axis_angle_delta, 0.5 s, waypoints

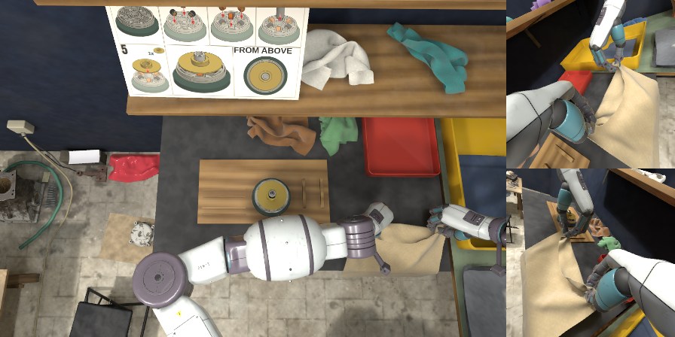R 661 -140 140, -11 -2 -99, 58 81 -8, 0, tips 22 54 150, 31 71 154, 6 68 152. L 623 72 144, -11 -2 -99, -83 56 7, 0, tips 22 -56 150, 30 -68 153, 6 -69 152. Base. Camera 458 383 1209, 25 5 -97, 19 -98 0

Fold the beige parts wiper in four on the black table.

right position: 6.5 1.4 -0.4; rotation: 0.22 -0.96 -0.17 2.7; thumb: 0.2 1.1 -0.4; index: -0.1 -1.0 -0.4; middle: 0.0 -0.1 0.0
left position: 6.5 1.3 -0.4; rotation: 0.05 -0.99 0.16 2.7; thumb: 0.2 -1.0 -0.4; index: 0.0 0.9 -0.3; middle: 0.0 0.2 -0.1
